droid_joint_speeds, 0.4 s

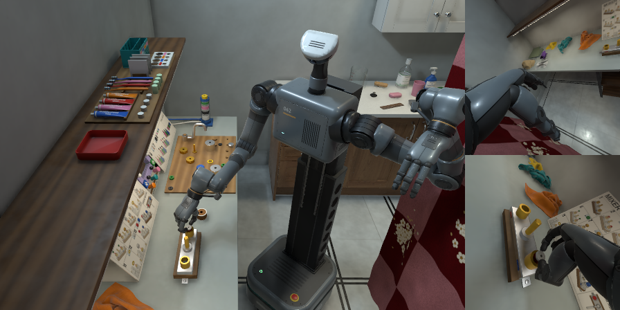R joints 4 14 -19 103 -1 -67 21, 565 -198 84, 2 -5 -100, 100 4 2, 8, tips 17 29 107, 25 64 109, 6 44 68, -13 42 61. L joints -24 67 89 135 107 -114 23, 266 441 545, 0 0 -100, -100 0 0, 96, tips 17 13 122, 29 -106 123, 6 -107 125, -18 -107 121. Torso joints 776. Base. Camera 1124 594 1158, -58 -56 -60, -69 72 0

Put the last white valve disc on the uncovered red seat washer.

[-0.01, 0.00, 0.00, -0.02, 0.00, 0.03, 0.00, 0.94, 0.000, 0.000, 0.000, 0.000, 0.000, 0.000, 0.000, 0.000, 0.000, 0.000, 0.000, 0.000, 0.00, 0.00, 0.00, 0.00, 0.00, 0.00, 0.00, 0.00, 0.000, 0.000, 0.000, 0.000, 0.000, 0.000, 0.000, 0.000, 0.000, 0.000, 0.000, 0.000, 0.000, 0.000, 0.000, 0.000]
